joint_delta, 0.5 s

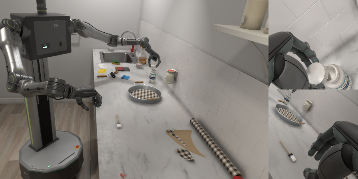R joints 50 28 59 83 -90 -67, 771 -240 1129, 8 37 -93, 19 91 37, 28, tips 18 33 148, 25 78 149, 5 79 149, -15 79 145, -33 82 130. L joints 15 67 79 45 -69 36, 600 778 1083, 0 0 -100, -77 -64 0, 46, tips 18 -22 148, 29 -84 149, 7 -86 149, -12 -51 67, -26 -50 60. Torso joints 891. Camera 1440 -909 1667, -48 78 -42, 83 55 8

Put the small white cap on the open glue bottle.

R501500498500500499500t500500500i500500500m500499500r500501500l500500500 L516478498475489500485t501491499i499504499m500504499r500501500l500500500
